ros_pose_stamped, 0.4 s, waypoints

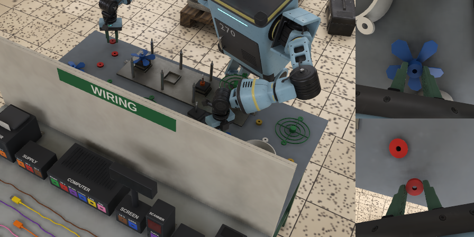R 397 -567 37, 0 0 -100, 76 -65 0, 33. L 474 263 54, 0 0 -100, -97 23 0, 28. Base. Camera 1425 1036 1445, -47 -50 -73, -74 67 1
right_pose: {position: {x: 0.3966, y: -0.5675, z: 0.0366}, orientation: {x: -0.907, y: -0.421, z: -0.001, w: 0.000}}
right_gripper: {position: 0.0329}
left_pose: {position: {x: 0.4735, y: 0.2628, z: 0.0540}, orientation: {x: 0.619, y: -0.785, z: -0.001, w: 0.000}}
left_gripper: {position: 0.0281}
base: {forward: 0.0000, left: 0.0000, turn_left: 0.000}

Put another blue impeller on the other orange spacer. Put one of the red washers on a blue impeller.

right_pose: {position: {x: 0.3965, y: -0.4403, z: 0.1095}, orientation: {x: -0.907, y: -0.420, z: -0.013, w: -0.022}}
right_gripper: {position: 0.0280}
left_pose: {position: {x: 0.4216, y: 0.1821, z: 0.1653}, orientation: {x: 0.585, y: -0.811, z: -0.007, w: 0.004}}
left_gripper: {position: 0.0247}
base: {forward: 0.0000, left: 0.0002, turn_left: 0.000}
